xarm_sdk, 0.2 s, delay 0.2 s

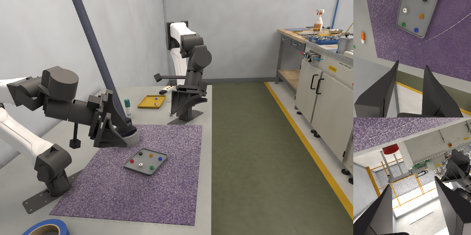R 218 -137 173, 47 77 -44, -77 60 22, 75. L 208 87 154, 18 -53 -83, -27 78 -56, 45. Camera 718 -417 487, -64 63 -44, 73 68 -7
right.set_servo_cartesian([217.9, -136.5, 173.2, 153.8, 60.4, -150.8])
right.set_gripper_position(850)
left.set_servo_cartesian([207.7, 86.9, 153.7, -145.9, -0.4, -161.0])
left.set_gripper_position(510)

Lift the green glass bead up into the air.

right.set_servo_cartesian([217.9, -136.6, 173.2, 153.8, 60.4, -150.8])
left.set_servo_cartesian([206.1, 55.7, 139.2, -148.7, 18.4, -189.0])
left.set_gripper_position(384)
